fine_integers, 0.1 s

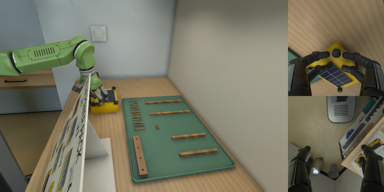R 377 -91 1058, 0 0 -100, 0 100 0, 126, tips 18 -74 147, 18 74 147, -18 74 147, -18 -74 147. L 172 487 848, -4 15 -99, -96 -27 0, 27, tips 18 22 131, 18 -22 131, -18 -21 131, -18 22 131. Base. Camera 743 175 1237, -58 65 -49, 73 68 5
37735,-9147,105773,-1,-31404,5,12610,1842,-7386,14666,1842,7366,14673,-1842,7366,14673,-1842,-7368,14672,17237,48663,84834,-24266,18308,1842,2747,1798,2158,13065,1842,-2189,13088,-1842,-2141,13076,-1842,2160,13065,0,0,0

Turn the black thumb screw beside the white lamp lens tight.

37748,-9121,105768,-1,-31398,31,12610,1842,-7381,14669,1842,7362,14675,-1842,7362,14675,-1842,-7362,14675,16450,48160,84780,-28316,11895,2175,2736,1796,2152,13065,1842,-2178,13096,-1842,-2203,13059,-1842,2192,13056,1,11,2
